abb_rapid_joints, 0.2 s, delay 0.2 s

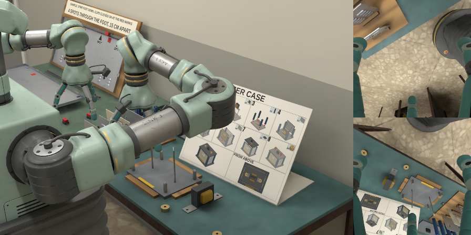R joints 97 10 -77 109 -123 126 146, 381 15 277, 0 0 -100, 0 100 0, 142, tips 0 -82 147, 71 41 147, -71 41 147. L joints 110 72 -102 116 -119 115 -84, 397 380 233, 0 1 -100, 0 -100 -1, 142, tips 0 82 147, 71 -41 147, -71 -41 147. Torso joints 377. Base. Camera -308 -1083 909, 54 73 -41, 80 -60 -3
T_ROB_R: MoveAbsJ [97.1,10.4,-76.9,108.8,-123.2,126.4,145.8], vmax, fine, tool0;
T_ROB_R: g_MoveTo 142.1;
T_ROB_R: Set_thumb [0.0,-81.8,146.7];
T_ROB_R: Set_index [70.7,40.8,146.7];
T_ROB_R: Set_middle [-70.7,40.8,146.7];
T_ROB_L: MoveAbsJ [110.4,71.6,-102.1,116.1,-119.5,115.0,-83.9], vmax, fine, tool0;
T_ROB_L: g_MoveTo 142.1;
T_ROB_L: Set_thumb [0.0,82.0,146.6];
T_ROB_L: Set_index [71.1,-41.0,146.5];
T_ROB_L: Set_middle [-71.1,-41.0,146.5];
Set_torso [377.4];
Set_base [0.0,0.0,0.0];

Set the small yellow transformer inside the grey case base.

T_ROB_R: MoveAbsJ [97.1,10.6,-76.6,109.6,-123.1,126.5,146.3], vmax, fine, tool0;
T_ROB_L: MoveAbsJ [110.6,71.8,-101.9,116.8,-119.5,115.3,-83.5], vmax, fine, tool0;
Set_base [61.0,87.4,-2.8];
